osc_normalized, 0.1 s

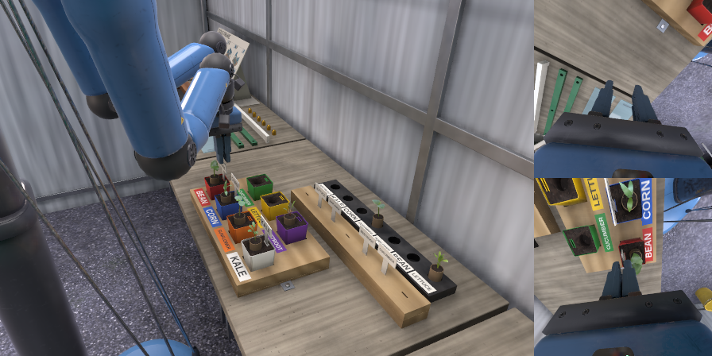R 368 90 991, 0 0 -100, -99 17 0, 7. L 454 282 1001, 0 0 -100, -98 -17 0, 35. Base. Camera -31 -737 1457, 47 73 -50, 84 -55 -1

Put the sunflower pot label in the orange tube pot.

[0.048, -0.091, 0.016, 0.000, 0.000, 0.000, 0.82, 0.000, 0.000, 0.000, 0.000, 0.000, 0.000, 0.25, 0.000, 0.000, 0.000]
